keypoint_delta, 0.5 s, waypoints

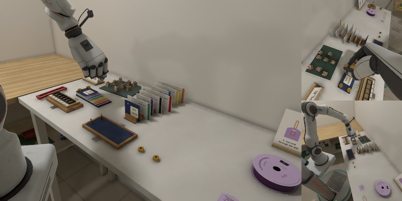R -218 332 894, -5 90 44, 76 32 -57, 0, tips 32 49 176, 30 83 180, 8 57 91, -14 53 84, -30 53 77. Base. Camera 444, 2 44 90, 100 -4 0

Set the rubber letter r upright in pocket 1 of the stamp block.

R465502471493495507474501496t500504499i500496499m500500500r500500499l501500500
